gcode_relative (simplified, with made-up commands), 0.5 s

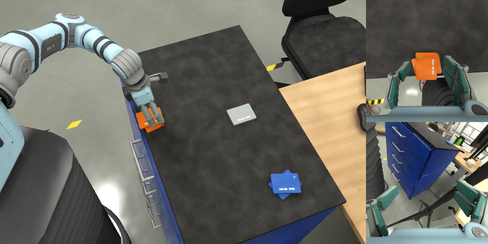R 413 -323 865, 31 86 -41, 91 -14 39, 120. L 307 374 915, 20 7 -98, 51 -86 4, 75. Camera 544 -219 1900, -12 50 -86, 97 23 0

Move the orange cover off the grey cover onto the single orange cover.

T2 G91 G1 X-0.3 Y-0.1 Z60.2 A0.0 B0.0 C0.0 S74.9
